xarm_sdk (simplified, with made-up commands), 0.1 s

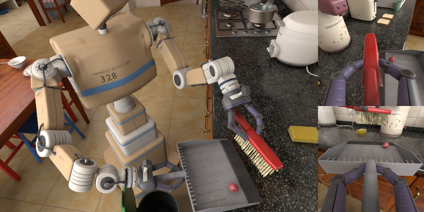R 611 -68 936, 43 85 -30, 89 -45 0, 15, tips 0 -17 145, 0 15 146. L 686 162 1050, 81 -23 -53, -28 -96 0, 29, tips 0 23 145, 0 -23 146. Camera 852 -250 1557, -63 36 -69, 57 81 -10
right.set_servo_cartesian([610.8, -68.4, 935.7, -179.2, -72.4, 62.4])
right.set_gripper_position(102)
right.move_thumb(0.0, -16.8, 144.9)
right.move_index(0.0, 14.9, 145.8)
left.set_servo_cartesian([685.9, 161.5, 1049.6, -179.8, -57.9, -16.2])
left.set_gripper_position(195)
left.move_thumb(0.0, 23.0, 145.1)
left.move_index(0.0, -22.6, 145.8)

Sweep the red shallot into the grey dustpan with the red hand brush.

right.set_servo_cartesian([610.6, -68.1, 957.4, -178.6, -74.4, 61.9])
right.set_gripper_position(4)
right.move_thumb(0.0, 10.0, 130.6)
right.move_index(0.0, -23.7, 121.3)
left.set_servo_cartesian([685.9, 162.1, 1050.1, -179.7, -58.0, -16.2])
left.set_gripper_position(96)
left.move_thumb(0.0, -5.5, 132.3)
left.move_index(0.0, 18.5, 123.7)
